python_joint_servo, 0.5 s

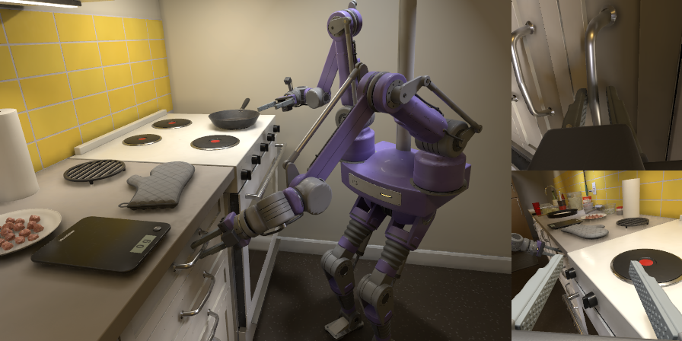R joints 84 5 151 94 101 101, 209 -387 270, 95 30 -7, 28 -94 -21, 80. L joints -1 52 125 52 48 21, 713 30 33, 59 -59 -55, 39 -38 84, 22. Torso joints 276. Camera 973 747 538, -48 -79 -36, -85 53 -4
right.servo_j([1.465, 0.090, 2.642, 1.642, 1.767, 1.754])
right.gripper.move(0.080)
left.servo_j([-0.011, 0.913, 2.183, 0.905, 0.832, 0.373])
left.gripper.move(0.022)
torso.move(0.276)

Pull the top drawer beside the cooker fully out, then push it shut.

left.servo_j([-0.007, 0.906, 2.186, 0.911, 0.834, 0.362])
left.gripper.move(0.030)
